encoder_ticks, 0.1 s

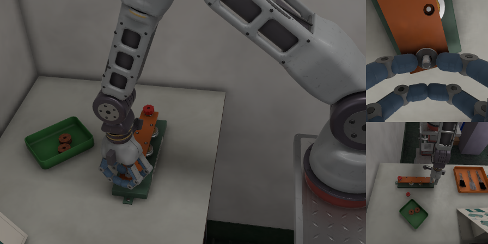R joints 4 46 115 1 19 -169, 720 -37 59, 0 0 -100, -96 28 0, 17, tips 18 -16 130, 18 17 130, -18 6 130, -18 -6 130. Torso joints 506. Base. Camera 441 735 972, 13 -73 -67, -99 -16 -2
2098,2570,3357,2055,2266,129,17,18,-16,130,18,17,130,-18,6,130,-18,-6,130,506,0,0,2048

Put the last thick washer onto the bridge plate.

2098,2571,3353,2051,2274,134,3,18,-14,130,18,14,129,-18,4,129,-18,-4,129,506,0,0,2048
